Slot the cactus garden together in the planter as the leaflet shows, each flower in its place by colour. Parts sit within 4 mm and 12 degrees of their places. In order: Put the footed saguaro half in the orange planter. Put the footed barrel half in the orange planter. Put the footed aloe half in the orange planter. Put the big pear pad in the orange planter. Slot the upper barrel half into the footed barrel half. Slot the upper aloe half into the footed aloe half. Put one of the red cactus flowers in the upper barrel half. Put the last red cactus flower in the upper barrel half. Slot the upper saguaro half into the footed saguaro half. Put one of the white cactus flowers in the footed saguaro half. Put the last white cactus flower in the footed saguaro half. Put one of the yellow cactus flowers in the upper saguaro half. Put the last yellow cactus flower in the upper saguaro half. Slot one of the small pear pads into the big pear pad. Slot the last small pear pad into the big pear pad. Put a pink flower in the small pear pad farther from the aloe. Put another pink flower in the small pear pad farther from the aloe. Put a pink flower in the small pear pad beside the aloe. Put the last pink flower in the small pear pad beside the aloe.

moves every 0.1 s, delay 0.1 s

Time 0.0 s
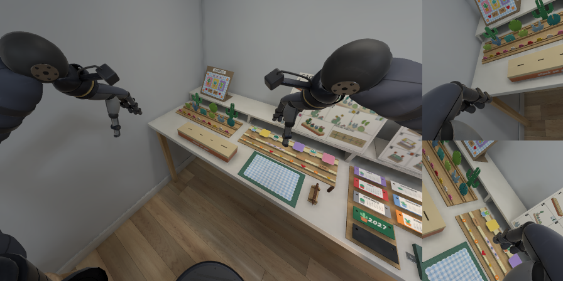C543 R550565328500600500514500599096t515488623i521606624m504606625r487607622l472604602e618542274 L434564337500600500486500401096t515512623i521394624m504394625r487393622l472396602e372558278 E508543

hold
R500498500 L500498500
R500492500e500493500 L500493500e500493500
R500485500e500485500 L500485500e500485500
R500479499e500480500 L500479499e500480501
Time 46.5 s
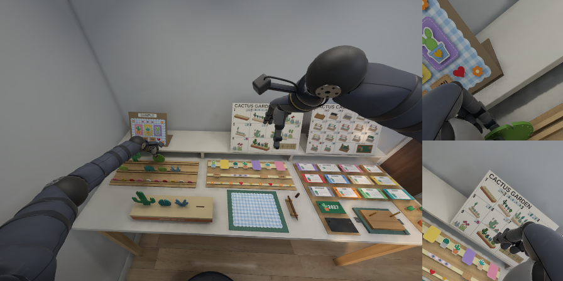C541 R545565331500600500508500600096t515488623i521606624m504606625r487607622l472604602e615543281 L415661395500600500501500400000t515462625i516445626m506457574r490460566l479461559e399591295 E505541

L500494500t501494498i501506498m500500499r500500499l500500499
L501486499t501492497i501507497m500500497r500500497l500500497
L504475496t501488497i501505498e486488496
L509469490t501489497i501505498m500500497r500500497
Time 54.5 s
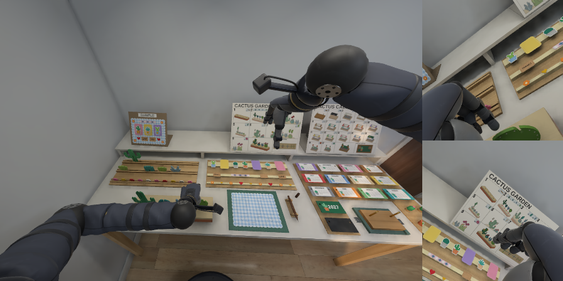C541 R545565331500600500508500600096t515488623i521606624m504606625r487607622l472604602e615543281 L483649320503599515502514401006t515468624i516438625m507456573r490461564l478460558e400607283 E505541

L462493526498500501500l500501501
L458498530498500500500
L458501530498500500500e471473490
L458501530498500501500e475473491
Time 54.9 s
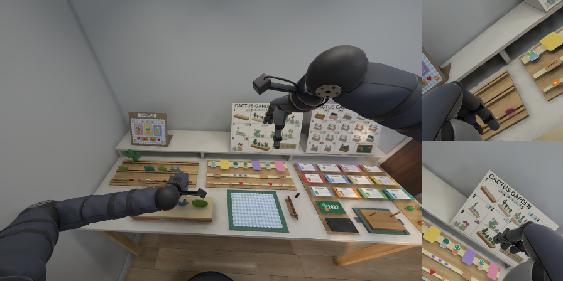C541 R545565331500600500508500600096t515488623i521606624m504606625r487607622l472604602e615543281 L468646331503599512501512401005t515468624i516439625m507456574r490460566l478461559e389598280 E505541

L459502529498500501500
L459502530498500500500
L458503529497500500500
L458504530
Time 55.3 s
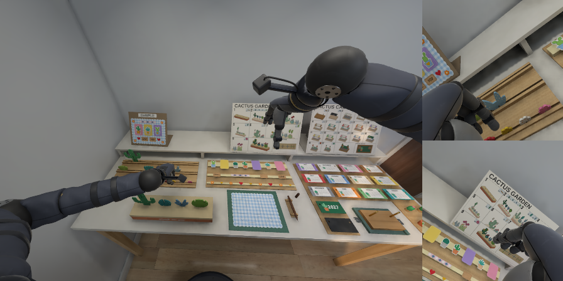C541 R545566331500600500508500600096t515488623i521606624m504606625r487607622l472604602e615543281 L450647344502600509501509400005t515468624i516439625m507457574r490460566l478461559e379588276 E505541

L458505530498500501500
L458506529498500501500
L459505529498500500500
L459506529498500500500e499491505
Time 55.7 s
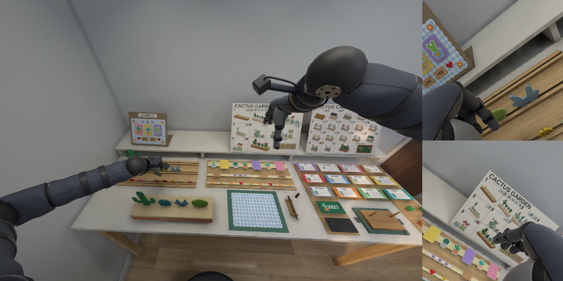C541 R545566331500600500508500600096t515488623i521606624m504606625r487607622l472604602e615543281 L432649357501600505501505400005t515468624i516439625m507457574r490460566l478461559e376583274 E505541

L459507529498500501500
L459508529498499501500
L461511528
L466512525499500500500
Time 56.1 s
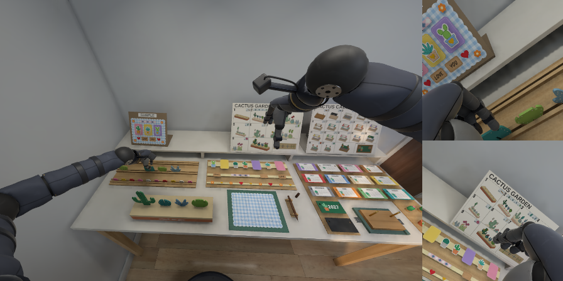C541 R545565331500600500508500600096t515488623i521606624m504606625r487607622l472604602e615543281 L414652369500600501501501400005t515468624i516439625m507457574r490460566l478461559e377580277 E505541

L473514519
L485515510
L495514503
L499508500
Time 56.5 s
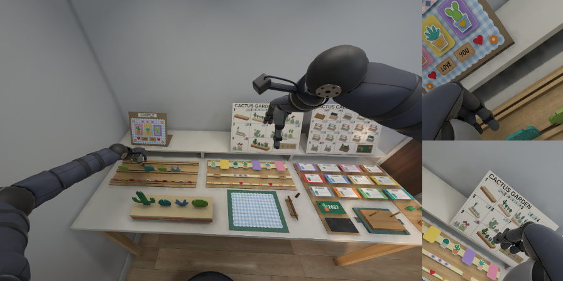C541 R545565331500600500508500600096t515488623i521606624m504606625r487607622l472604602e615543280 L403658378501600500501500400005t515468624i516439625m507457574r490460566l478461559e380582281 E505541

hold
hold
L501510499500500501500
L501520500
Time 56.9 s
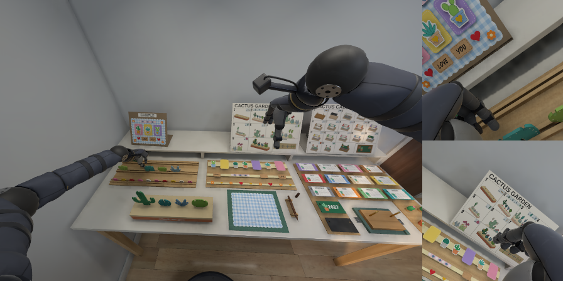C541 R545565331500600500508500600096t515488623i521606624m504606625r487607622l472604602e615543281 L403660378500600500501500400005t515468624i516439625m507457574r490460566l478461559e381583281 E505541

L501521500
L500515500
L500508499
L500502500
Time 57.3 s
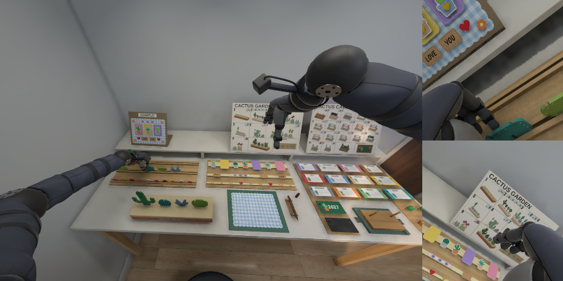C541 R545565331500600500508500600096t515488623i521606624m504606625r487607622l472604602e615543280 L403668378500600500501500400005t515468624i516439625m507457574r490460566l478461559e384587282 E505541

hold
hold
Lt500497500i500504500
Lt500496500i500505500
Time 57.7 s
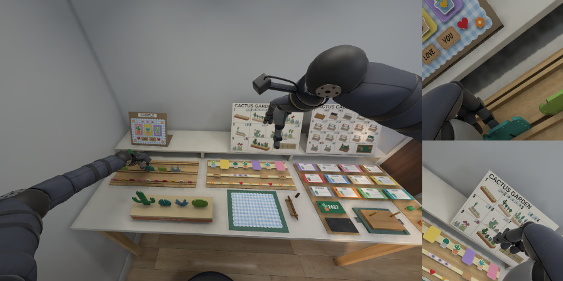C541 R545565331500600500508500600096t515488623i521606624m504606625r487607622l472604602e615543281 L403669378500600500501500400005t515468624i516439625m507457574r490460566l478461559e384587283 E505541

Li500505500
Lt500496500i501505500
Li501505500
Lt500497500i501505500
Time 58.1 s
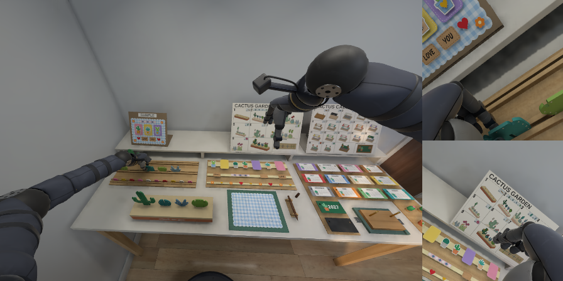C541 R545565331500600500508500600096t515488623i521606624m504606625r487607622l472604602e615543281 L403669378500600500501500400000t516463624i516445626m507457574r490460566l478461559e384587283 E505541

Lt499496500
Lt500497499i500504498
Lt500494498i501508497m500500497r500500497l501500498
hold
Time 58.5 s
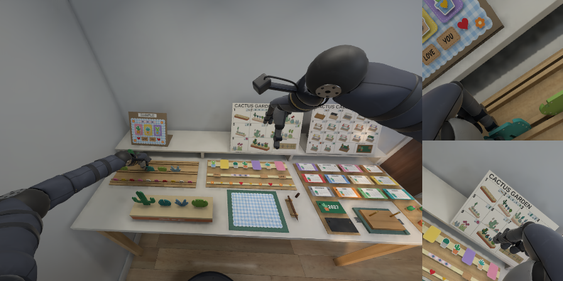C541 R545565331500600500508500600096t515488623i521606624m504606625r487607622l472604602e615543281 L403669378500600500501500400000t515462625i516447626m507457574r490460566l478461559e384587283 E505541

L500499500t501492498i502508498m500500497r500500497l501499497
L500493500m500500497r500500497
L501486498m500500497l500500498
L505479493500503500500i501509497m500500497r500500497l500500498
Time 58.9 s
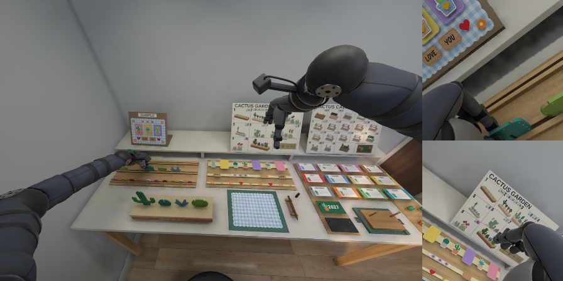C541 R545565331500600500508500600096t515488623i521606624m504606625r487607622l472604602e615543280 L403666377500600500501500400000t516462624i518447626m507456569r490460562l479460556e383586282 E505541

L510477487500508500500e486483492
L513479483500513500500m500500497r500499498l500499498e485483489
L515483481500516499500
L516486480500518499500
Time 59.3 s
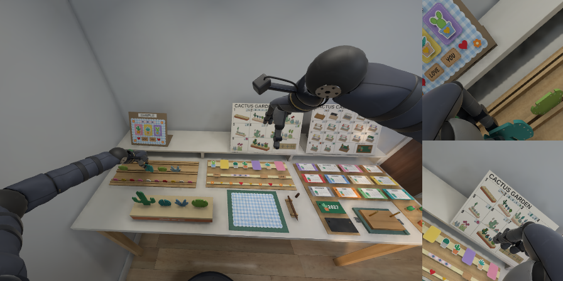C541 R545565331500600500508500600096t515488623i521606624m504606625r487607622l472604602e615543281 L407658372499600501487501401000t515462625i517448626m507456566r490460559l478460554e378581279 E505541

L515487480500519499500m500499498r500499498l500499499
L515489480500519499500
L516489481500518499500
L516489481500518499500
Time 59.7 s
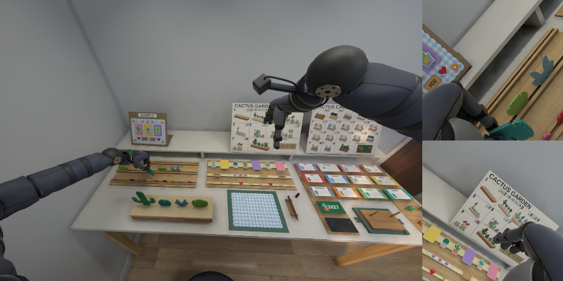C541 R545565331500600500508500600096t515488623i521606624m504606625r487607622l472604602e615543281 L414652363500600501461501408000t515462625i517448626m507455564r490459558l478459553e373577273 E505541

L516489480500519499500
L516489480500519499500
L516490480500518499500
L516490480499518499500
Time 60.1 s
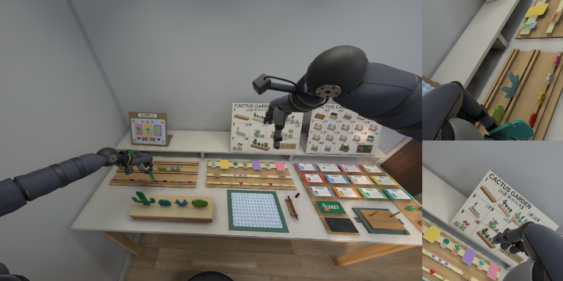C541 R545565331500600500508500600096t515488623i521606624m504606625r487607622l472604602e615543281 L421648355502600502437502423000t515462625i517448626m507455564r490459557l478458552e371574270 E505541

L516490480499518499500
L516491480500518499500
L516491479500519499500
L516492479500519499500
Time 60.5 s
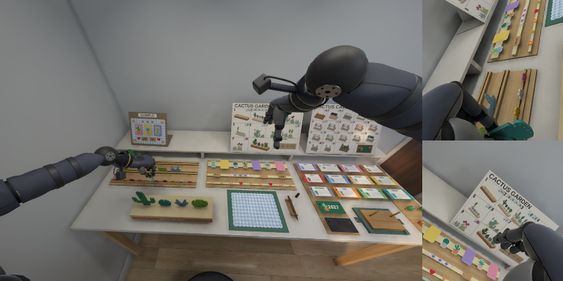C541 R545565331500600500508500600096t515488623i521606624m504606625r487607622l472604602e615543281 L428644346503600501418503442000t515462625i517448626m507455564r490459557l478458552e369573267 E505541

L516492480500518499500t502492497i500507497r500499500
L516492480500518499500
L516492479500518500500e500496502
L517493479500518500500
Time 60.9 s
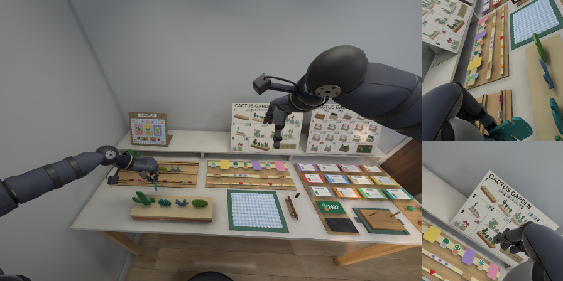C541 R545565331500600500508500600096t515488623i521606624m504606625r487607622l472604602e615543281 L435640337504600501406504467000t516461624i516447626m507455564r490458557l478458552e369573267 E505541

L517494479500518499500
L519496477500515499500
L518499477500511500500
L512505484499506500500
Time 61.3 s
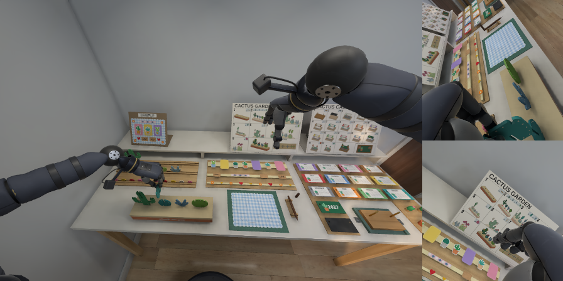C541 R545565331500600500508500600096t515488623i521606624m504606625r487607622l472604602e615543280 L443638327505600500401505491000t516461624i516447626m507455564r490458557l478458552e369572268 E505541

L506510493
L502508498
hold
hold
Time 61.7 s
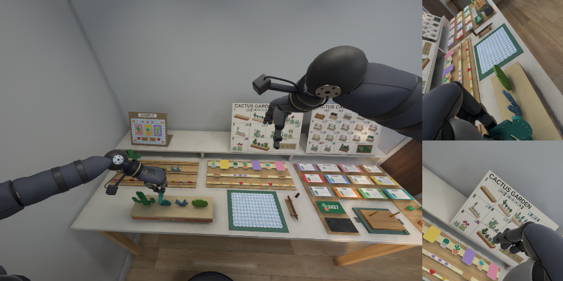C541 R545565331500600500508500600096t515488623i521606624m504606625r487607622l472604602e615543280 L445641324505600499400505494000t516461624i516447626m507455564r490458558l478458552e370574268 E505541

L500500500
L500501500500501499500
L500503501501504497500
L499506502501506495500
L499507501500504496500
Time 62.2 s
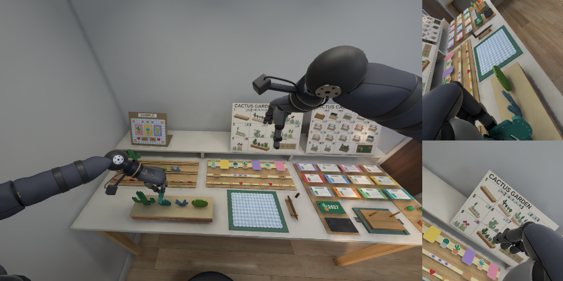C541 R545565331500600500508500600096t515488623i521606624m504606625r487607622l472604602e615543281 L445642325508600500400508498000t516461624i516447626m507455564r490458557l478458552e370575268 E505541

L500505500
L500505500
L500506500
hold
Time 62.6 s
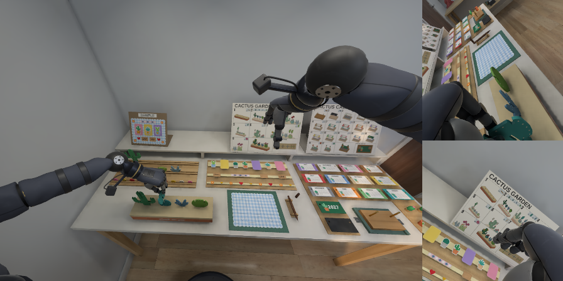C541 R545565331500600500508500600096t515488623i521606624m504606625r487607622l472604602e615543281 L445644325510599500401510500000t516461624i516447626m507455564r490458558l478458552e371576268 E505541

L500501500
hold
hold
L500507499
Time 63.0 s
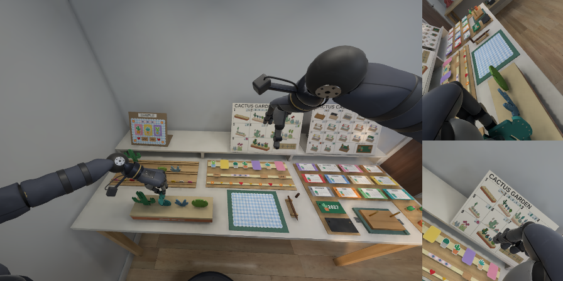C541 R545565331500600500508500600096t515488623i521606624m504606625r487607622l472604602e615543281 L445645325510599500401510500000t516461624i516447626m507455564r490458557l478458552e371576269 E505541

L500514499
L500519499
L500521500
L500519500
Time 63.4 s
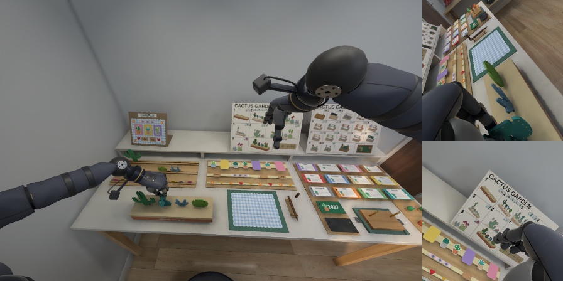C541 R545565331500600500508500600096t515488623i521606624m504606625r487607622l472604602e615543281 L445651325510599499401510500000t516461624i516447626m507455564r490458557l478458552e372578269 E505541

L500515500
L500510499
L501506499
L500503500
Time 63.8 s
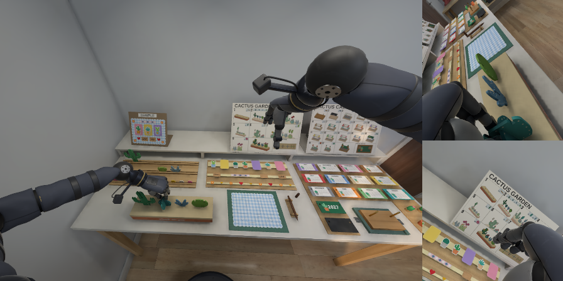C541 R545565331500600500508500600096t515488623i521606624m504606625r487607622l472604602e615543281 L445657325510599499401510500000t516461624i516447626m507455564r490458557l478458552e373582270 E505541

Lt501494498i502509497
L500500500
hold
hold
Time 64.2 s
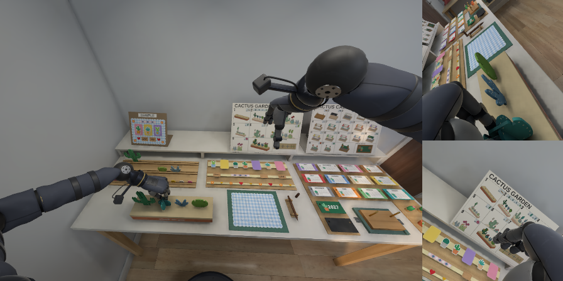C541 R545565331500600500508500600096t515488623i521606624m504606625r487607622l472604602e615543281 L445658325510599500401510500000t516462624i517447626m507455564r490458557l478458552e373582270 E505541

Li501508497
Lt500497499i500504499
Lt500501500i500499500
Lt500502500i500498500
Lt500503500i500497500
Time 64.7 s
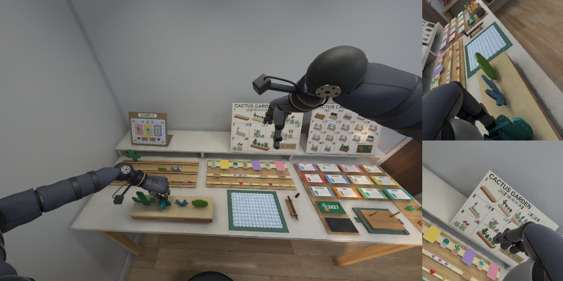C541 R545565331500600500508500600096t515488623i521606624m504606625r487607622l472604602e615543281 L445658325510599500401510500000t515462624i517446626m507455564r490458558l478458552e373582270 E505541

Lt500504500i500496500
Lt500505500i499493500m500501503r500500502l500500502
Lt500503500m500501505r500502503l500500503
Lm500500504r500503504l501502505
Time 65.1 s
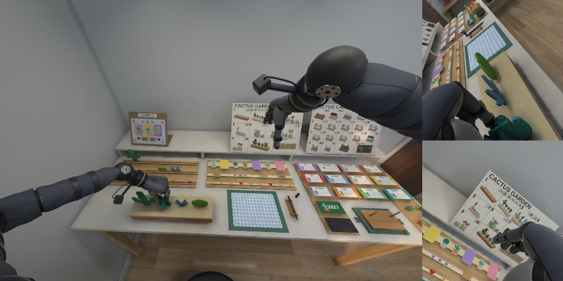C541 R545565331500600500508500600096t515488623i521606624m504606625r487607622l472604602e615543281 L445658325510599500401510500004t515467624i517441626m507456565r490458558l478458553e373582270 E505541

Lm500502504r500503504l500501503
Lm500501504
L499496500r500500502l500500502
L499489500r500499503l501501502
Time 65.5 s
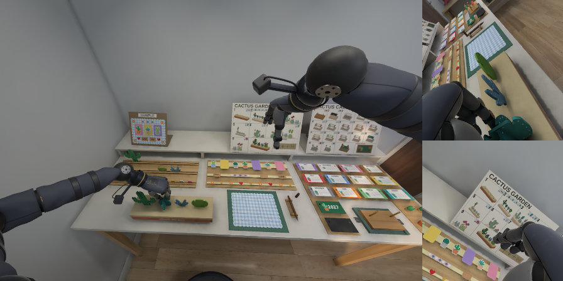C541 R545565331500600500508500600096t515488623i521606624m504606625r487607622l472604602e615543281 L445658325510599500401510500005t515468624i516438626m507458570r490461563l478460557e373582270 E505541

L499482504500498501500m500500502l501501502e497489502
L499478510500495501500i499500499m500499502
L499481516499490500500
L499489519499485500500i499500500
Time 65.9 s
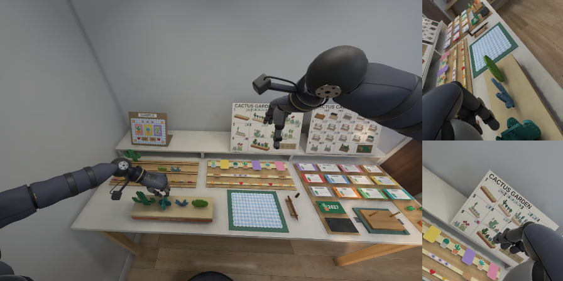C541 R545565331500600500508500600096t515488623i521606624m504606625r487607622l472604602e615543281 L444651327509600500400509497005t515468624i516438626m507457573r490460565l479461559e372578270 E505541

L499495520499482501500
L499498519499481501500
L499498520500481501500
L499499520500481501500
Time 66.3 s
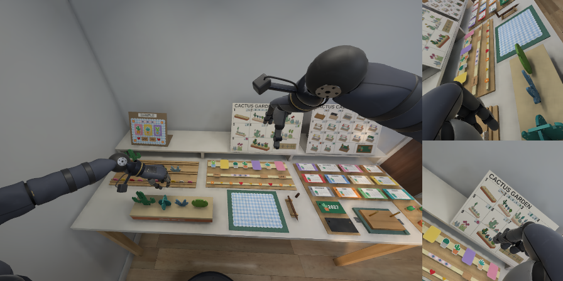C541 R545565331500600500508500600096t515488623i521606624m504606625r487607622l472604602e615543281 L444648335508600500404508472006t515468624i515438626m507457574r490460566l479461559e372577270 E505541

L499500520499481501500
L499500520499481501500
L499499520500481501500
L499501519500481501500
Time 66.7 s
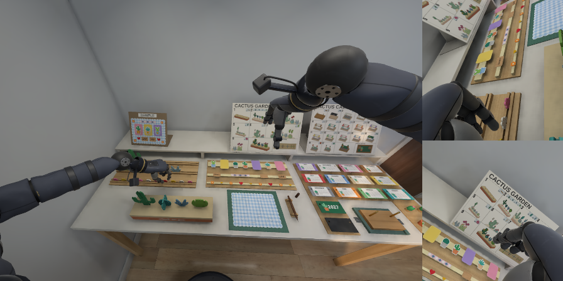C541 R545565331500600500508500600096t515488623i521606624m504606625r487607622l472604602e615543281 L443648344507600501416506446006t515468624i515438626m507457574r490460566l479461559e373577273 E505541

L499501519499481501500
L499501520499481501500
L499501520500481502500e507502510
L500502520500480502500
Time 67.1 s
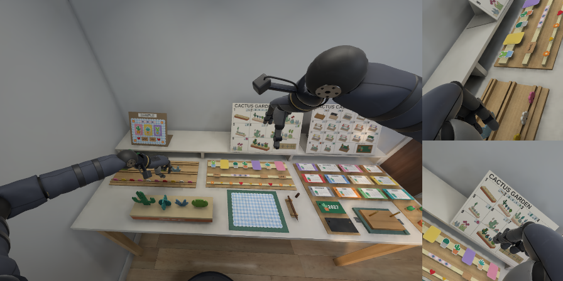C541 R545565331500600500508500600096t515488623i521606624m504606625r487607622l472604602e615543281 L443648353505600501435504424006t515468624i515438626m507457574r490460566l479461559e375578276 E505541

L499502520499480501500
L499503520499481501500
L499503520500481501500
L499504519499481501500
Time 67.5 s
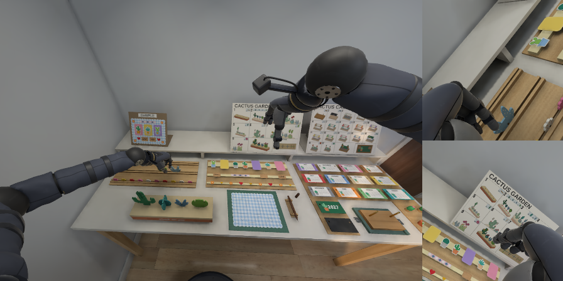C541 R545566331500600500508500600096t515488623i521606624m504606625r487607622l472604602e615543281 L442649361503600501459502409006t515468624i515438626m507457574r490460566l479461559e379581281 E505541

L499505519499481501500
L499506519500481501500
L499508520500483501500
L499511520499486501500
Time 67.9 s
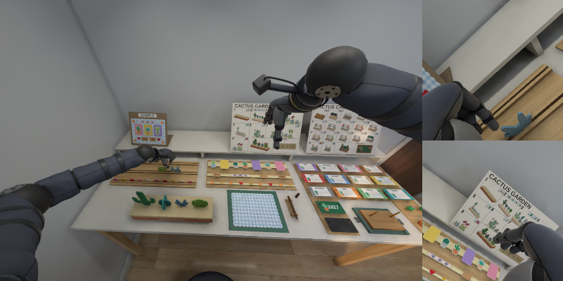C541 R545566331500600500508500600096t515488623i521606624m504606625r487607622l472604602e615543281 L442652370502600500486501401006t515468624i515438626m507457574r490460566l479461559e386586286 E505541

L500514515500491501500
L500515508500496501500
L500512501
L500505499
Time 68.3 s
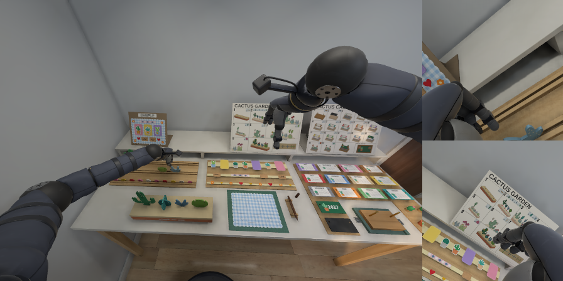C541 R545566331500600500508500600096t515488623i521606624m504606625r487607622l472604602e615543280 L441657376500600499501499400006t515468624i515438626m507457574r490460566l479461559e392590290 E505541

hold
hold
L500502500
L500510500501500500500e502501502
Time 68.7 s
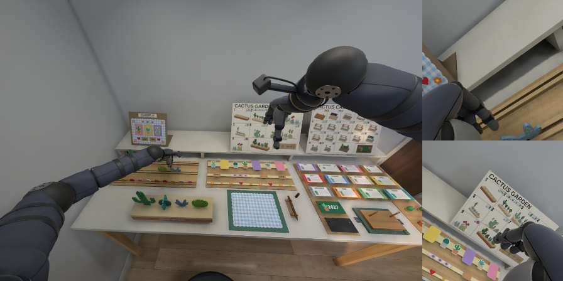C541 R545566331500600500508500600096t515488623i521606624m504606625r487607622l472604602e615543281 L442659376500600499501499400006t515468624i515438626m507457574r490460566l479461559e393591290 E505541

L500518500
L500518500
L500515500
L500508500
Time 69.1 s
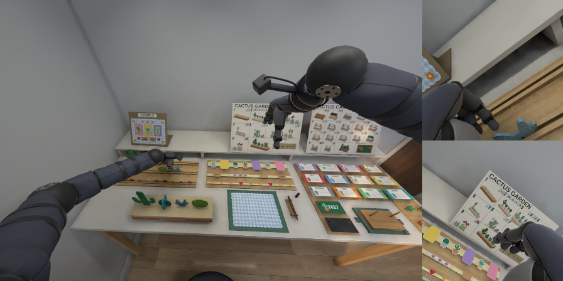C541 R545565331500600500508500600096t515488623i521606624m504606625r487607622l472604602e615543281 L441665376500600500501500400006t515468624i515438626m507457574r490460566l479461559e394592290 E505541

L500503499
hold
hold
Lt500497500i501505500
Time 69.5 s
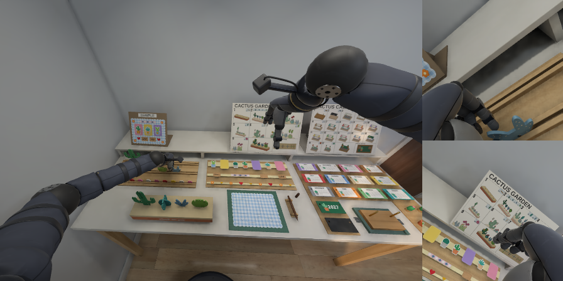C541 R545565331500600500508500600096t515488623i521606624m504606625r487607622l472604602e615543281 L442667376500600500501500400006t515468624i515438626m507457574r490460566l479461559e395593290 E505541

Lt500496500i501506500
Li501506500
Lt500496500i501506499
Li501506499
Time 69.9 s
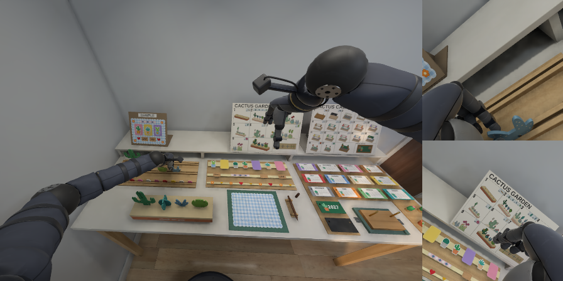C541 R545565331500600500508500600096t515488623i521606624m504606625r487607622l472604602e615543281 L441667376500600500501500400000t516464624i516444626m507457574r490460566l479461559e395593290 E505541

Lt499497500
Lt500499500i500501500
Lt500495498i500504498m500500499r500499499l500500499
L500499500t501493498i501506498m500500497r500500497l500500497
